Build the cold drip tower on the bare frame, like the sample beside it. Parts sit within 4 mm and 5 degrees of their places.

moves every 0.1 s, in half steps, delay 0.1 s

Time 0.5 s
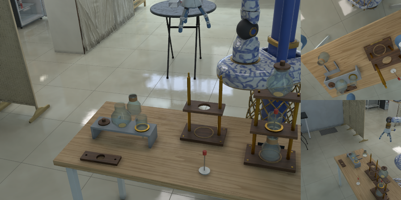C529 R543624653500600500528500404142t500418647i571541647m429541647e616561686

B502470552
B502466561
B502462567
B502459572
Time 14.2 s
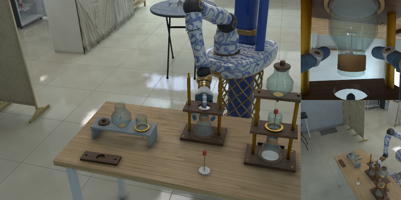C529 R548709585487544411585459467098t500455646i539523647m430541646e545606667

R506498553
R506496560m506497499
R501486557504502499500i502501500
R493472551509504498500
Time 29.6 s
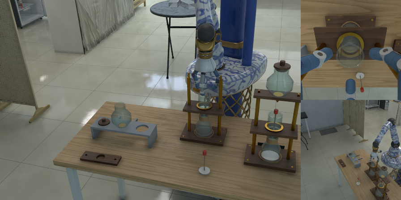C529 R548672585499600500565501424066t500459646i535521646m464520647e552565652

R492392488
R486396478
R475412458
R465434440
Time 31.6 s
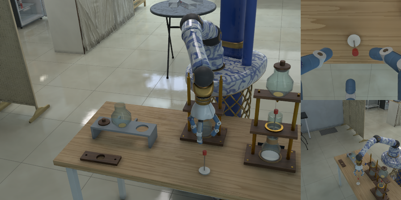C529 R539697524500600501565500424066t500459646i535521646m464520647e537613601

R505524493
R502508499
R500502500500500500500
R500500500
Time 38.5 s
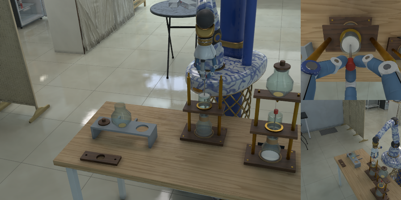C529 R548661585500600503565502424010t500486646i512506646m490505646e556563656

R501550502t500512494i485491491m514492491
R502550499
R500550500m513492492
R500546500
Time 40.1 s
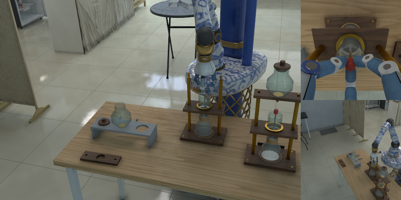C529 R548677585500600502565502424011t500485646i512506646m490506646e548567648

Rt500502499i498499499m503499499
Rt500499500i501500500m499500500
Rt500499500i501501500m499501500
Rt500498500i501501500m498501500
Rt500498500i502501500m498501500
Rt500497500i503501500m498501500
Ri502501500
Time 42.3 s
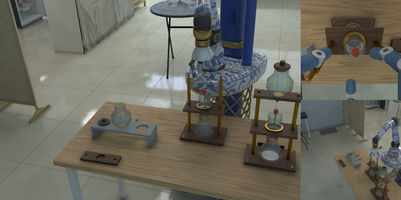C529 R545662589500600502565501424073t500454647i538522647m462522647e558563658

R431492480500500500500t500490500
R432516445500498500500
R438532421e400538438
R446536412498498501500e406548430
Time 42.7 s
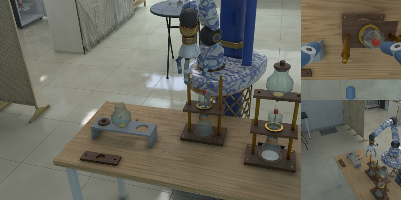C529 R531659586501600502565501424105t500440647i552530647m448530647e550564656

R450536411
R457536418497498503500
R467528436497498503500
R476516460
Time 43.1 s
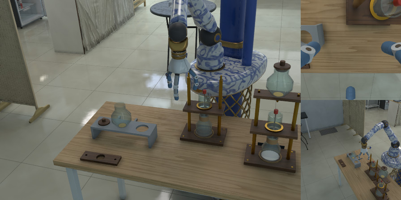C529 R520666567501600502566500425106t500439647i553530647m447530647e533576640

R489506481
R496502493
hold
hold
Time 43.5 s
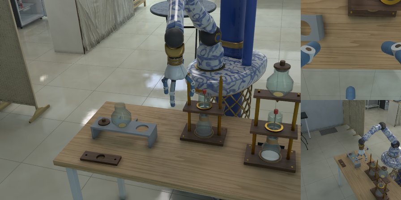C529 R517668561501600501567500426106t500439647i553530647m447530647e530580636

hold
B502494500
B506484500
B511472500
B515461500
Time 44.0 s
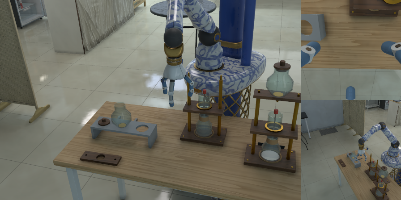C529 R514668562500600501567500426106t500439647i553530647m447530647e527579637

B518453500
B520447500
B522443500
B523441500
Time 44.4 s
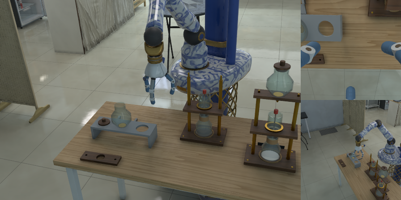C529 R494668570500600501567500426106t500439647i553530647m447530647e507579644

B523441500
B522444501
B519450501
B516458500
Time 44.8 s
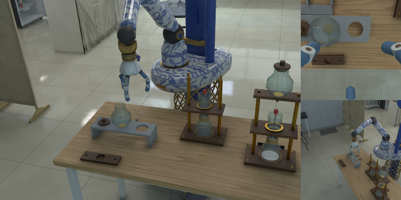C529 R468668579501600501567500426106t500439647i553530647m447530647e481579654

B513466500
B509476500
B505488500
hold
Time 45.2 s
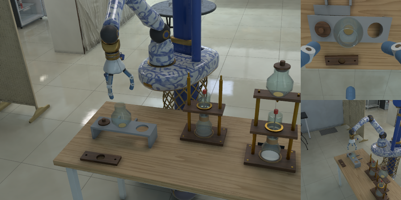C529 R452669585501600501567500426106t500439647i553530647m447530647e466579659

hold
hold
hold
hold
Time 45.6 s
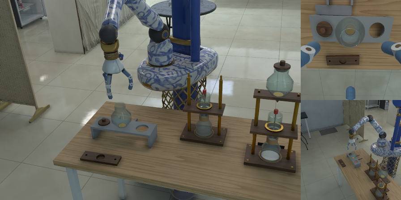C529 R452668585500600501567500426106t500439647i553530647m447530647e465579660

R499502498
R494512492
R487528482
R476548465
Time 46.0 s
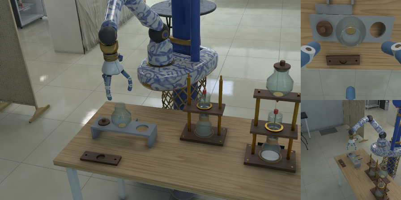C529 R451670584500600501567500426106t500439647i553530647m447530647e464580659

R468566453
R462578446
R459582443
R459584443
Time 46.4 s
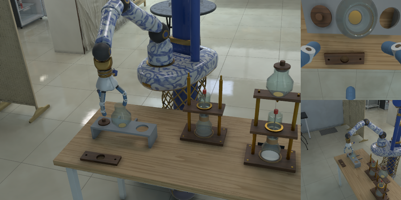C529 R443685573501600501567500426106t500439647i553530647m447530647e458592648

R461586444
R462590449497498503500
R465594453
R472592461
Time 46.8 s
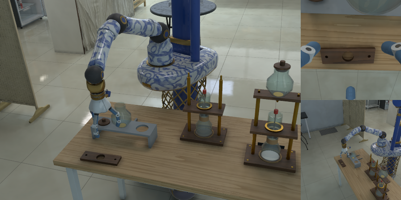C529 R435704562501600501568500426106t500439647i553530647m447530647e455612636

R478588468
R486568480
R492546491
R497522497
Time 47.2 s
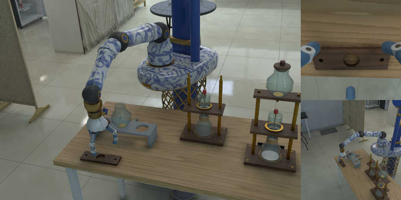C529 R431721556501600501568500426106t500439647i553530647m447530647e455631628

R499506498
hold
hold
R500510497501500502500
R502520493
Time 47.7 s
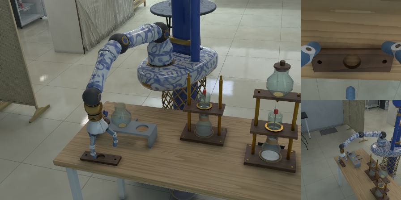C529 R431723555501600500568500426106t500439647i553530647m447530647e455633628

R502530493498498501500
R500536497498498501500
R500534500
R500526497
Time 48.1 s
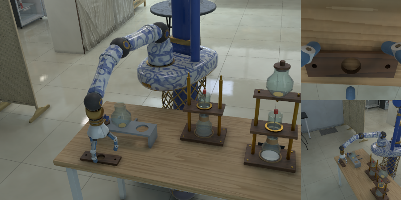C529 R431729554500600500568500427106t500439647i553530647m447530647e457639626

R499512498
R500504500
hold
hold
Rt500520500i486493500m514493500
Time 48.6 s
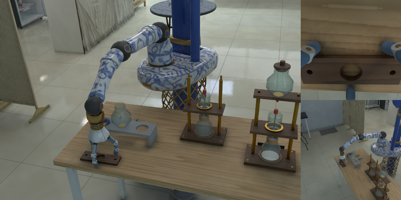C529 R431733554500600500568500427106t500439647i553530647m447530647e457642625

hold
Ri487492500m514493500
Ri492495500m511494500
Rt500504499m511493499
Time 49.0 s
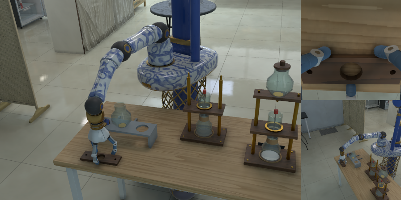C529 R431733554500600500568500427076t500457647i541524647m459524647e457642625

Rt500507498i494497500m511492498
Rt500509497i491497499
Rt500509497i488497498
Rt500508498i486498498
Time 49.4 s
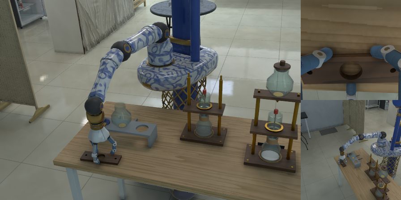C529 R431733554500600500568500427070t500460646i538520647m460523647e457642625

Rt500505500i486500498
hold
hold
R500482500
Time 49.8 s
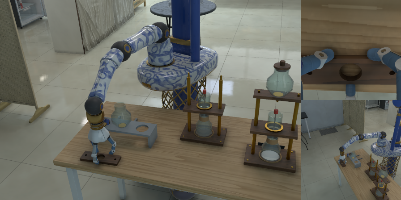C529 R431733554500600500568500427067t500462646i533519646m458523647e457642625

R501462502
R507434502
R515412503
R528400505
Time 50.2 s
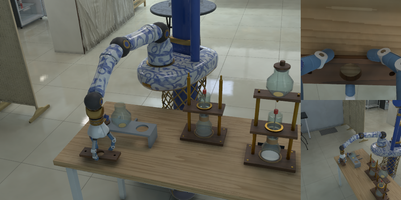C529 R431725554499600500568500427067t500462646i532519646m457523647e457635626

R538398507e504420520
R545398509
R550400510
R557404509502502499500
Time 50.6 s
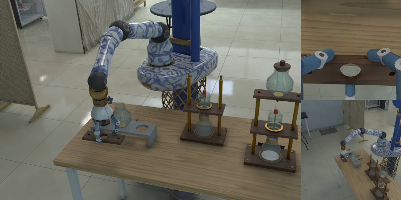C529 R439703556499600500568500427067t500462646i532519646m457523647e458616631

R562408511
R564410514
R567412514
R571416513
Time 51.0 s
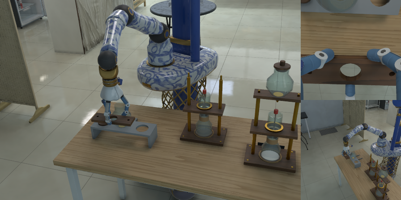C529 R452683558499600500568501426067t500462646i532519646m457523647e464601636

R573418514
R577422516
R581424518
R582428519500502497500
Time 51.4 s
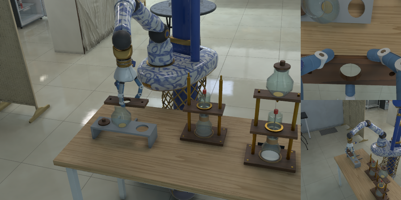C529 R468665562499600500568501426067t500462646i532519646m457523647e472589641

R583432521
R586436521
R589442521
R594448525
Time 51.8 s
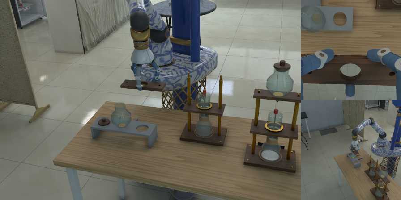C529 R486650567499600500567500426067t500462646i532519646m457523647e480581647

R597456528502502499500
R600466531e532484513
R602476531
R602488534
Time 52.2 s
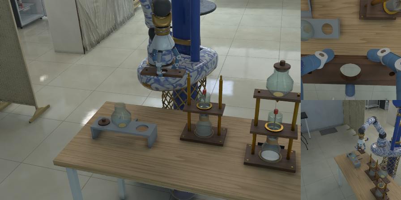C529 R508641573499600500566501425067t500462646i532519646m457523647e489576651

R604496535
R604508535500502500500
R601520535
R592530534
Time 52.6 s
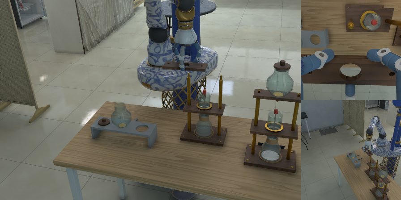C529 R530640580499600500566501425067t500462646i532519646m457523647e497573653

R581536531
R556534523
R534528516
R515514508499502498500
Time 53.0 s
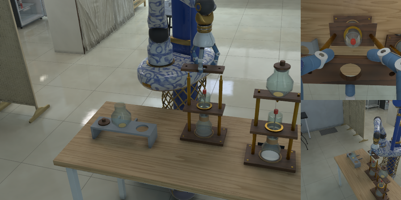C529 R548648587499600500565501424067t500462646i532519646m457523647e503574652

hold
hold
R499500498
hold
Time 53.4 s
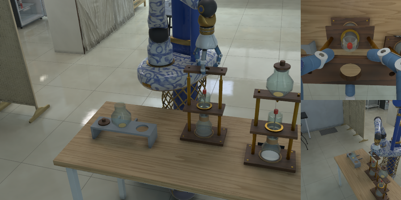C529 R550649588499600500565500424067t500462646i532519646m457523647e503574652

R498506501501498502500
R498512504
R500516506501498502500
R498516504
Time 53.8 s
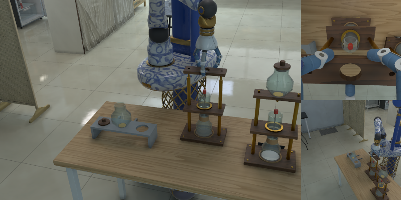C529 R549651588499600500565501424067t500462646i532519646m457523647e503574651

R498514501
R498510501
R501506502
hold
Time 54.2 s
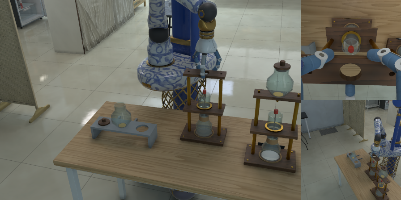C529 R549654588498600501566502425067t500462646i532519646m457523647e503574651

hold
hold
R498508501
R498518501500498500500
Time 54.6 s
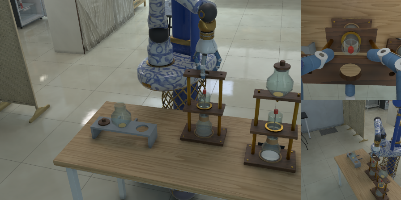C529 R549655588498600501566502425067t500462646i532519646m457523647e503574651

R500520500
R500514500
R500506500
hold
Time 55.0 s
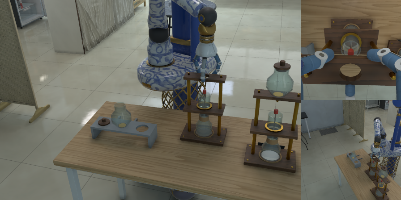C529 R549658588498600501567502425067t500462646i532519646m457523647e503575650

hold
Rt500481500i513507501m488507500
Rt500478501i513508501m487508499
Rt500479500i513508501m487508499
Rt500489499i512507499
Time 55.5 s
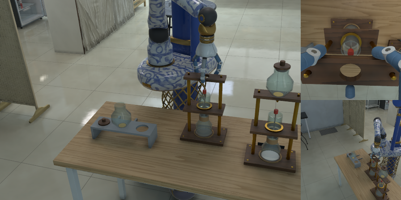C529 R549659588498600501567502425092t500445647i541525647m448528647e503575650

R498500501t500500499i507504499m500501500
Rt500504500i504502499m503499500
R500500500i501500500
Rm503499500
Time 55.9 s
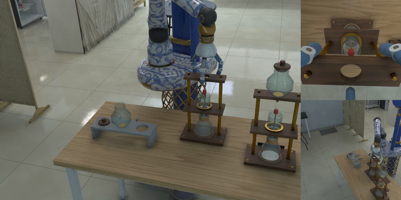C529 R549659589498600501567502425102t500442646i549529647m446530646e503575650

hold
hold
R500482500t500498500i501500500m502499500
R497464500
R490452501
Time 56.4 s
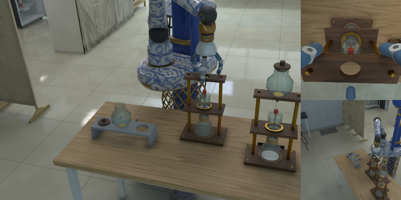C529 R549656588498600501567502425100t500443646i549529647m449529646e503575650

R479446500
R453442500
R428444501500500497500
R406460501
